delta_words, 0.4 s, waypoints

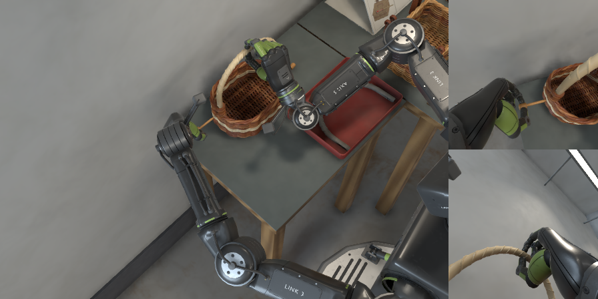R -1 1075 855, -69 2 72, 5 -100 7, 2, tips 18 35 106, 19 57 107, 7 45 63, -10 43 56, -22 42 51. L -125 1235 712, 49 84 21, 69 -23 -69, 2, tips 17 -34 106, 19 -57 108, 6 -45 62, -10 -43 56, -22 -42 51. Camera 2088, -4 88 47, 100 5 0

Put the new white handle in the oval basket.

R down 10 close 2t502515492i502484490m500499500r500500500l501499501 L right 0 close 2t500494497i501505498m500500500r500501500l501500500
